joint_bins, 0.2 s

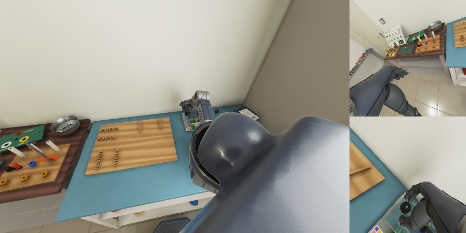R joints 76 40 -30 69 31 -69 -20, 419 -634 91, 0 0 -100, 88 -48 0, 42, tips 14 18 124, 23 75 125, 7 75 125, -10 40 66, -22 39 60. L joints 93 76 -44 115 85 -101 14, 354 394 374, 0 0 -100, -100 0 0, 96, tips 15 12 123, 21 -106 124, 4 -106 125, -13 -107 122, -28 -104 102. Torso joints 577. Base. Head -52 44. Camera 83 -65 692, 44 -57 -70, -79 -62 0

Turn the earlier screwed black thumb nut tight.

130 133 129 118 148 124 99 112 128 128 128 128 128 128 128 128 128 128 128 128 128 128 128 128 128 128 128 128 128 128 255 128 128 128 128 128 128 128 128 128 128 128 128 128 128 128 128 128 128 128 128 128
